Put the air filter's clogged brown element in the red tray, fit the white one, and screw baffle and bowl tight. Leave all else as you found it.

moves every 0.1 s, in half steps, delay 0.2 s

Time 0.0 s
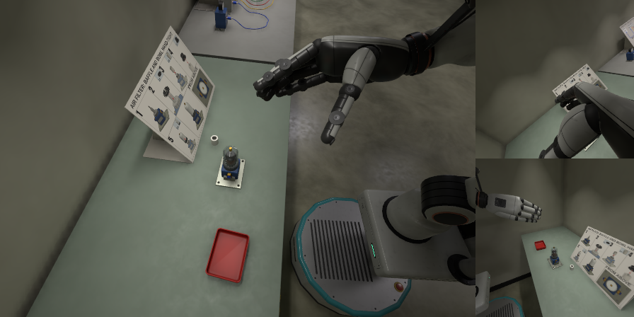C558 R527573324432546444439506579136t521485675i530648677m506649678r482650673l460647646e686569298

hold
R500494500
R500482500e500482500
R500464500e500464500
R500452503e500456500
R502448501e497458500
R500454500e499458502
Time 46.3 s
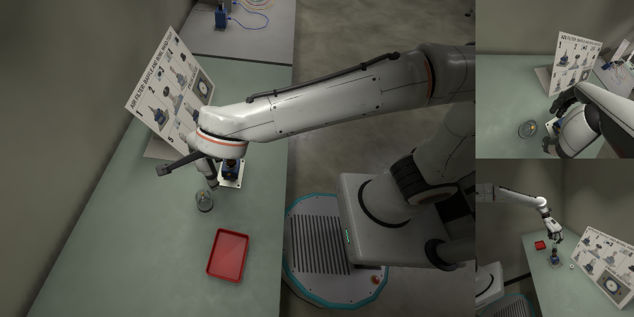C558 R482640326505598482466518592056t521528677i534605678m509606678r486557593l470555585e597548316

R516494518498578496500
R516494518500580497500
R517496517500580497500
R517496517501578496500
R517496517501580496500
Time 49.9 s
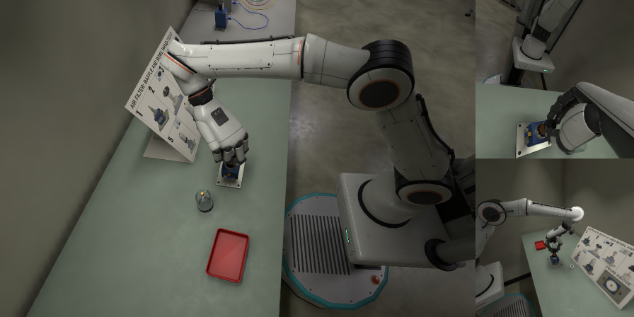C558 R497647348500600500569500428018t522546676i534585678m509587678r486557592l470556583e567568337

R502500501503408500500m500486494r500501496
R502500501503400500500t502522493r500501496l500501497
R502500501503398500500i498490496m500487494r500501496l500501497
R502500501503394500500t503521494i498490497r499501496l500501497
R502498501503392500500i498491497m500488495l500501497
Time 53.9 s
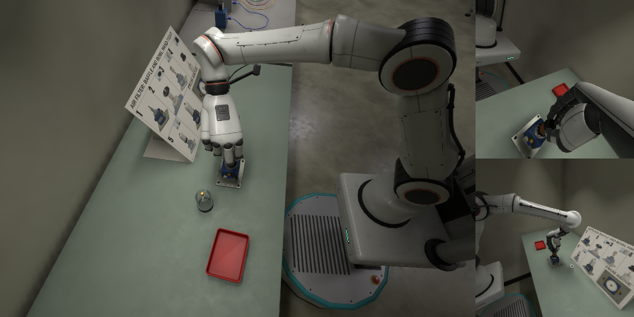C558 R497647348498600500518500402017t522546676i534584678m509586678r486561580l469559572e579559339

R502498501501504498500t501512497i499495498m500493497
Rt500502500i500499500m500499500
R503498500500506500500t500499500i500501500m500501500
R503498500500506500500t500498500i500501500m500502500
R503498500500506500500t500498500i500502500m500502500
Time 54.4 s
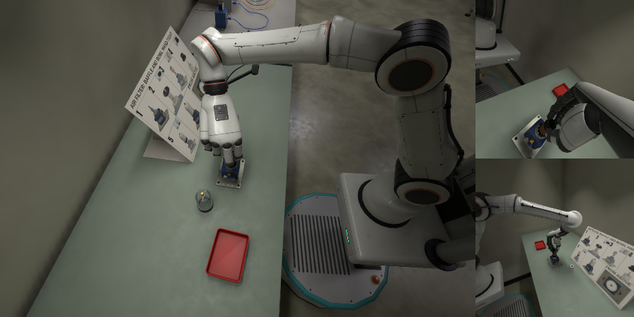C558 R497647348500600500517500402018t521546677i534585678m509587679r486561580l469559572e578560339

R501498498500508500500t500498500i500502500m500503500
R501498498500520500500t500495500i500507500m500506500r500498503l501498503
R503498500502534501500r500496505l500499505
R504498501502562501500t500498500m500503500r500497509l501496506
R503498500502586501500m500500499r500500506l501498507
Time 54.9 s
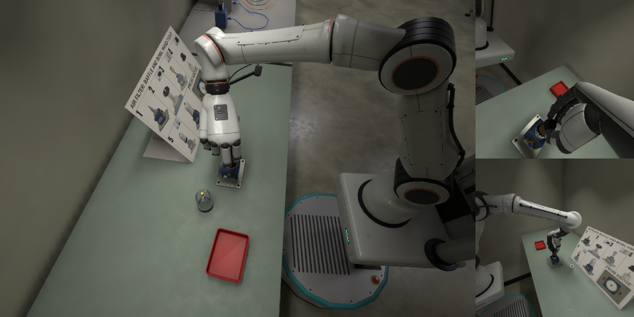C558 R497647348501600500507500400026t521542677i534589678m509591679r486561580l469558573e580559339

R503496500500596503500r500500504l501499506
R504496498500596503500r500500503l500501504
R504496498502592504500r500500503l500500503
R503498500503584505500r500500503
R503498500502574504500l501500501
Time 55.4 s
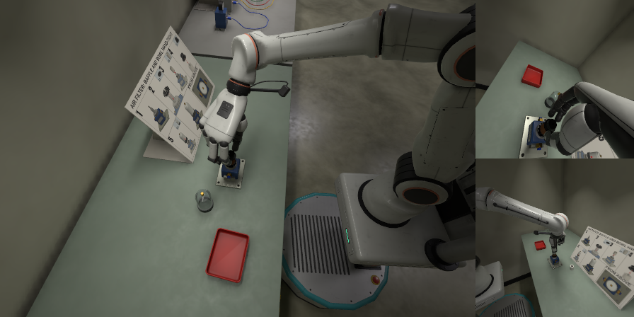C558 R497647348502600500436501423032t521540677i534593678m509593678r486558590l469556583e599549332

R504498498502566504500r500499502
R504498498503560503500
R503496497504552501500
R501498498504546501500
R500498500503540503500
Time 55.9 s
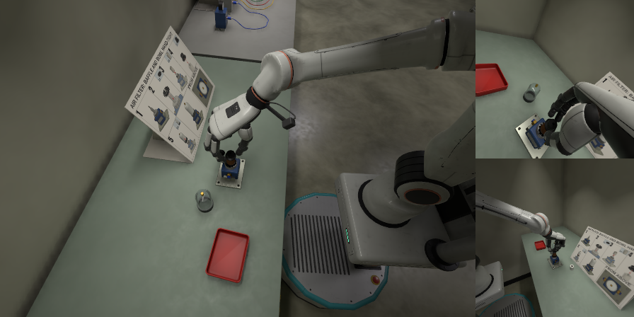C558 R497647348501600499402501482032t521540677i534593678m509593678r486557594l470556585e616544323

R502498501502538501500
R503498500503534500500
R501498498503534500500
R501498498503534500500
R500500500503536500500
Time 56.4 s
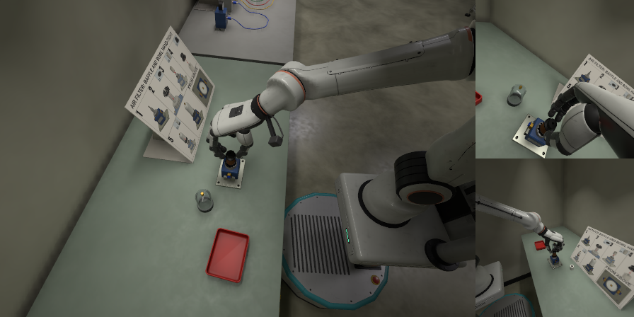C558 R497647348500600499402500521032t521540677i534593678m509593678r486557594l470556585e622544320

R500500500503538500500
R502500501503544500500
R502500501501550498500
R500500500503560497500
R500498500504572498500
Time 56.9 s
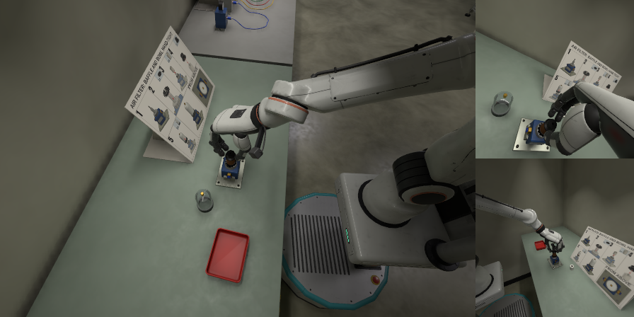C558 R497647348500600499416500554032t521540677i534593678m509593678r486557594l470556585e622544319

R500498500504582498500
R500498500504590498500
R500500500503594497500
R500500500501598496500
R500502500500602497500
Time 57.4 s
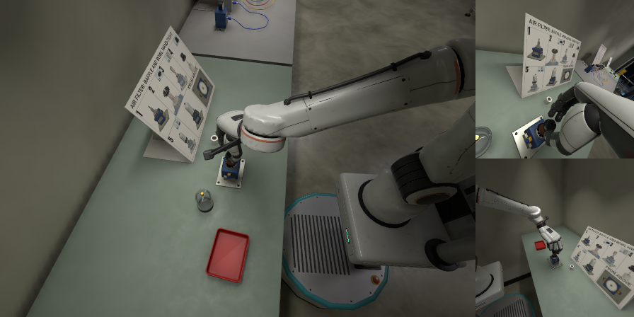C558 R497647348499600500472500596032t521540677i534593678m509593678r486557594l470556585e608545318

R498502499500604497500
R501502498501606496500
R501502498500608497500
R500502500498606499500
R502502501497606497500
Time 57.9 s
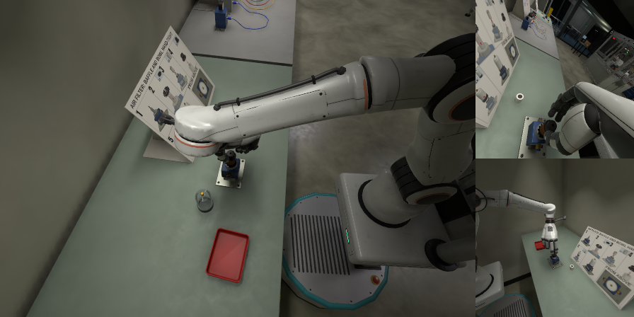C558 R497646348498600500555501583032t521540677i534593678m509593678r486557594l470556585e580556319

R502502501497606497500
R500502500498608499500
R501500498497594500500
R503498500497552500500
hold
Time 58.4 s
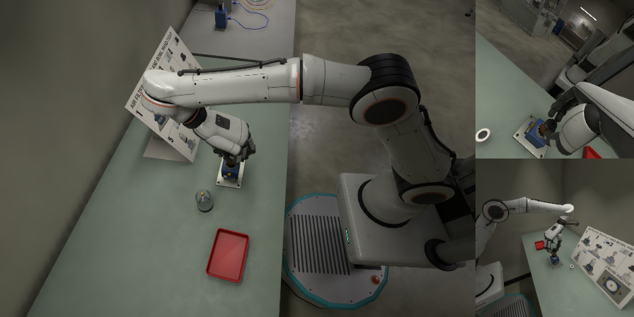C558 R497647348500600502599500487032t521540677i534593678m509593678r486557594l470556585e564569329

hold
hold
R503498500499498502500t500504500i500495500m500497500
R503500500499496502500t500505500i500494500m500491500
R503500500500494500500t500505500i499494500m500494500
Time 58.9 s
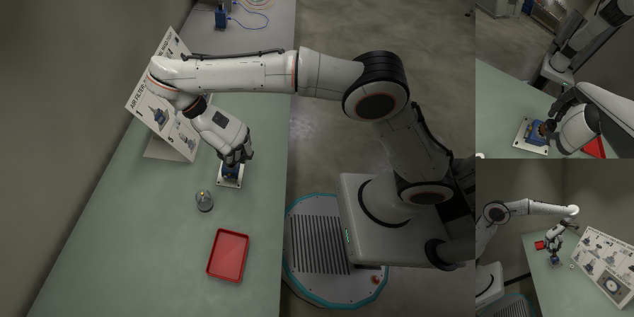C558 R497647348500600501593500464032t521540677i534593678m509593678r486557594l470556585e564570332

R502500501500492500500t500505500i499494500m500495500
R502498501500478500500t501500500i500498500m500499500
R502498501500460500500t501503499i500498499m500498499r500500499l500500499
R503500500500432500500t501506498i500497498m500496498r500501496l500500497
R503500500500406500500r500500496l501500496
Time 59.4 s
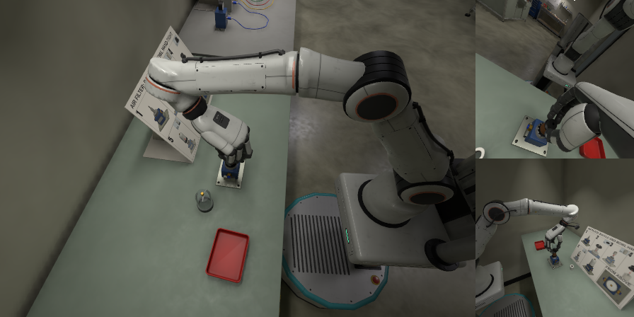C558 R497647348500600500597500474020t521545677i534586679m509587679r486557594l470556585e564569331

R503498500502396501500t500506499i499496499m500496499r500500496l501501496
R503498503503394500500r500501496l501501497
R503498503503392500500i499497500l500501497
R502498501502392501500t501507498i500498500r499501498
R503498503502392501500
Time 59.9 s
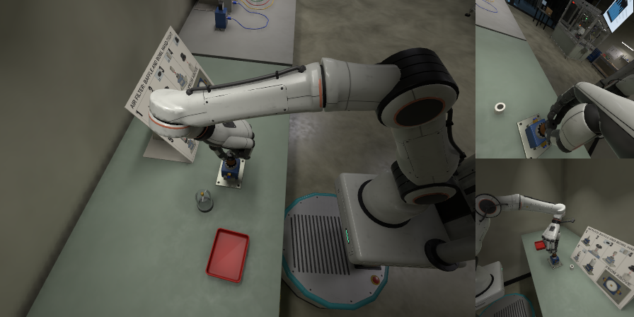C558 R497647348500600499584501555019t521545677i533585678m509586678r486558588l470557580e573561321

R503498503502394501500
R503498503500398503500t501509498r500501499
R503500503500402503500
R504500501500402503500r500501498l501500499
R504500501499404502500t500511497r500501498l500501498
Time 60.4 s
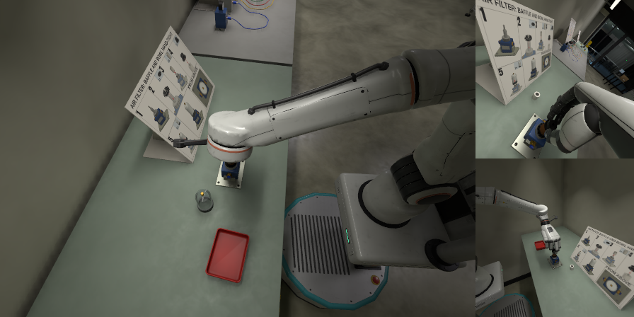C558 R497647348501600499497501600019t521544677i534584678m509585678r486558586l469557578e599547318

R504500501497416503500
R503502503497430503500i499496498m500496498r500501497l500501498
R503502503497440503500
R503500503497452503500t500512497m500494498r500501497l501501498
R503500503497460503500
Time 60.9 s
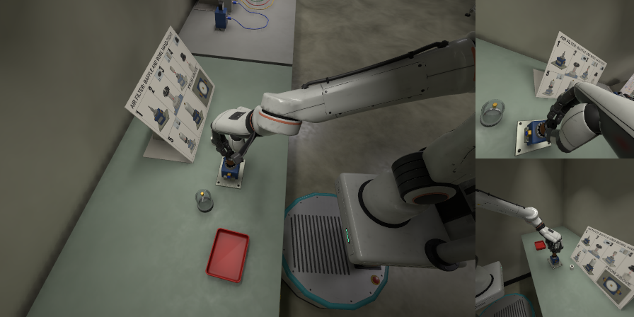C558 R497647348502600500424501565018t522545676i534585678m509586678r486560583l469558576e620544319

R503500503497462503500
R503500503497464500500t500511497i499495499r499501498l500500499
R502500501497466500500
R502502501497466500500
R502500501497466500500
